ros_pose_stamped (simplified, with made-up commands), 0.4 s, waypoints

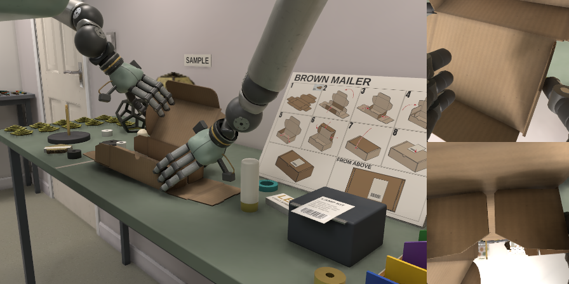R 359 -164 39, 4 74 -67, -100 6 1, 126, tips 0 -80 141, 23 76 146, 0 68 146, -23 67 145. L 421 -17 168, 51 -40 -76, 28 91 -29, 89, tips 0 54 145, 23 -52 146, 0 -52 146, -23 -52 146. Base. Camera -326 -729 322, 80 56 -23, 57 -82 0
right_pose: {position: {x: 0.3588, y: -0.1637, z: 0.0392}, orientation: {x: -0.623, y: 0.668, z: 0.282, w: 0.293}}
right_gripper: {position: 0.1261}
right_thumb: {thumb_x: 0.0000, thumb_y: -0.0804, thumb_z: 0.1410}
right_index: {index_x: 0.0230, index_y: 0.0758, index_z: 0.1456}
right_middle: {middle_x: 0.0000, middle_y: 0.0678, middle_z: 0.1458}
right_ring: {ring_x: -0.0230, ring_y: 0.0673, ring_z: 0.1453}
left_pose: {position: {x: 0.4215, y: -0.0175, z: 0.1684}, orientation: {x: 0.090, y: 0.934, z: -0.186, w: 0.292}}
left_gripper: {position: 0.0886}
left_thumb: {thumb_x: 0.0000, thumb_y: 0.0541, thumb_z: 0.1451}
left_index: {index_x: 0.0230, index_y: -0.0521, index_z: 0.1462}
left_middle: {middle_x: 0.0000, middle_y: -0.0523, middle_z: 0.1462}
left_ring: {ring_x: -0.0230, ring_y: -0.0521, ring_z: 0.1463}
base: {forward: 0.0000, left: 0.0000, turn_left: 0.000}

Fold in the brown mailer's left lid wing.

right_pose: {position: {x: 0.3590, y: -0.1612, z: 0.0361}, orientation: {x: -0.625, y: 0.669, z: 0.276, w: 0.294}}
right_gripper: {position: 0.1154}
right_thumb: {thumb_x: 0.0000, thumb_y: -0.0699, thumb_z: 0.1454}
right_index: {index_x: 0.0230, index_y: 0.0761, index_z: 0.1453}
right_middle: {middle_x: 0.0000, middle_y: 0.0572, middle_z: 0.1488}
right_ring: {ring_x: -0.0230, ring_y: 0.0545, ring_z: 0.1482}
left_pose: {position: {x: 0.4226, y: -0.0199, z: 0.1685}, orientation: {x: 0.086, y: 0.934, z: -0.185, w: 0.293}}
left_gripper: {position: 0.0847}
left_thumb: {thumb_x: 0.0000, thumb_y: 0.0498, thumb_z: 0.1458}
left_index: {index_x: 0.0230, index_y: -0.0518, index_z: 0.1462}
left_middle: {middle_x: 0.0000, middle_y: -0.0521, middle_z: 0.1462}
left_ring: {ring_x: -0.0230, ring_y: -0.0520, ring_z: 0.1464}
